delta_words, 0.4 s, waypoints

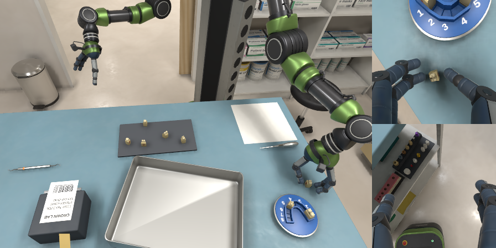R -427 662 873, -33 87 -36, -71 1 70, 126, tips 0 -75 146, 12 74 147, -12 74 147. L 415 675 359, -2 94 -33, -84 16 52, 32, tips 0 25 144, 12 -30 146, -12 -20 144. Base. Camera 703, 2 75 66, 100 -3 0

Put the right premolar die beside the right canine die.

R away 1 tipaway 0 L cw 1 close 7t500495502i500500500m500502502 B500500500
